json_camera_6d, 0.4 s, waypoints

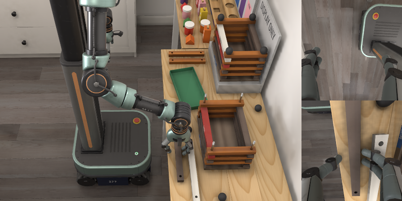R 104 199 1422, -1 64 77, 100 -2 3, 41, tips 0 -30 145, 12 29 147, -12 29 147. L -234 -283 2009, -1 64 77, 2 77 -64, 126, tips 0 75 145, 12 -74 147, -12 -74 147. Base. Camera 2044, 1 -64 -77
{"right": {"position": [0.104, 0.199, 1.422], "rotation": [-0.032, -0.771, 0.636, 0.999, -0.019, 0.026], "gripper": 0.041, "thumb": [0.000, -0.030, 0.145], "index": [0.012, 0.029, 0.147], "middle": [-0.012, 0.029, 0.147]}, "left": {"position": [-0.234, -0.283, 2.009], "rotation": [1.000, -0.009, 0.018, 0.018, 0.771, -0.637], "gripper": 0.126, "thumb": [0.000, 0.075, 0.145], "index": [0.012, -0.074, 0.147], "middle": [-0.012, -0.074, 0.147]}, "base": [0.000, 0.000, 0.000]}

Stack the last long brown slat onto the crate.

{"right": {"position": [0.104, 0.202, 1.426], "rotation": [-0.032, -0.769, 0.638, 0.999, -0.020, 0.026], "gripper": 0.039, "thumb": [0.000, -0.027, 0.145], "index": [0.012, 0.026, 0.147], "middle": [-0.012, 0.027, 0.147]}, "left": {"position": [-0.234, -0.283, 2.009], "rotation": [1.000, -0.008, 0.018, 0.018, 0.771, -0.637], "gripper": 0.126, "thumb": [0.000, 0.075, 0.145], "index": [0.012, -0.074, 0.147], "middle": [-0.012, -0.074, 0.147]}, "base": [0.000, 0.000, 0.000]}
